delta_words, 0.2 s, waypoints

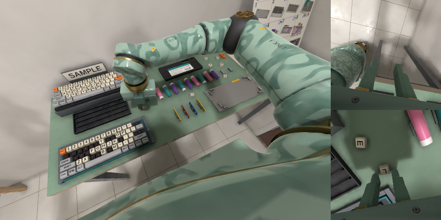R -88 407 255, 0 100 0, 99 0 13, 23. L -503 318 -44, 0 100 0, -41 0 91, 30. Base. Head -24 60. Camera 439, 0 87 50, 100 0 0

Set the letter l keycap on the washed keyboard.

R left 1 down 15 near 1 tipaway 0 L right 0 B500500500 E500500
